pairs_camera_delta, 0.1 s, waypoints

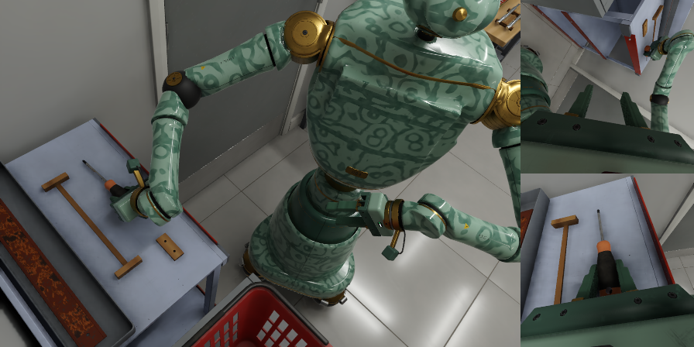R -342 55 1010, -65 -5 75, 64 -56 52, 32. L 179 95 953, -82 4 57, -47 -60 -65, 50. Base. Camera 1838, 14 -57 -81

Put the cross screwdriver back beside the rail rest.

R: position x=+1 y=+2 z=+4 rotation rx=-0.2 ry=+0.3 rz=-0.2 grip=-30 | L: position x=-1 y=+1 z=+0 | base forward=+0 left=+0 turn_left=+0.0
